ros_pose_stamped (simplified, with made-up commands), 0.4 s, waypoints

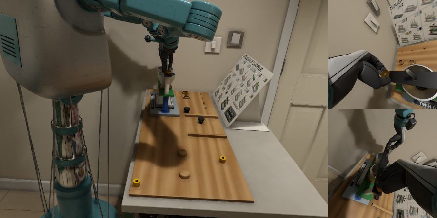R 389 -188 227, 0 0 -100, 82 58 0, 0, tips 26 43 121, 21 54 124, 3 61 127. L 564 -15 227, 0 0 -100, -100 7 0, 20, tips 16 -27 124, 20 -64 126, 4 -60 126. Base. Camera -442 -932 532, 68 61 -41, 69 -72 7
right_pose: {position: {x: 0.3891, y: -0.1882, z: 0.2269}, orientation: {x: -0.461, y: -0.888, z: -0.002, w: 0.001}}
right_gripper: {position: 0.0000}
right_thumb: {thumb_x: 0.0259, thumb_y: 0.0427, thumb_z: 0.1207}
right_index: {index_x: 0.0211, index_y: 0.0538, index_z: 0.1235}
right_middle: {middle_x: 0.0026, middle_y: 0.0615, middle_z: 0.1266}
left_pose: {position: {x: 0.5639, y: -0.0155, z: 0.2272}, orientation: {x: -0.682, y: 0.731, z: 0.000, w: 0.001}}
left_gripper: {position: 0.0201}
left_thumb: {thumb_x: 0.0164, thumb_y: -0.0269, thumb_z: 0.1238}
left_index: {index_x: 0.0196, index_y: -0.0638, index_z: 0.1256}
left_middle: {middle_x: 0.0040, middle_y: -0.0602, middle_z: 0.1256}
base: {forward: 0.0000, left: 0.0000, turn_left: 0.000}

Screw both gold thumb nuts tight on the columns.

right_pose: {position: {x: 0.3901, y: -0.1925, z: 0.2266}, orientation: {x: -0.463, y: -0.887, z: 0.001, w: 0.000}}
right_thumb: {thumb_x: 0.0184, thumb_y: 0.0539, thumb_z: 0.1157}
right_index: {index_x: 0.0202, index_y: 0.0438, index_z: 0.1190}
right_middle: {middle_x: 0.0042, middle_y: 0.0483, middle_z: 0.1210}
left_pose: {position: {x: 0.5636, y: -0.0169, z: 0.2273}, orientation: {x: -0.631, y: 0.775, z: -0.002, w: 0.001}}
left_gripper: {position: 0.0051}
left_thumb: {thumb_x: 0.0094, thumb_y: -0.0469, thumb_z: 0.1178}
left_index: {index_x: 0.0202, index_y: -0.0428, index_z: 0.1174}
left_middle: {middle_x: 0.0047, middle_y: -0.0587, middle_z: 0.1253}
base: {forward: 0.0000, left: -0.0001, turn_left: 0.000}
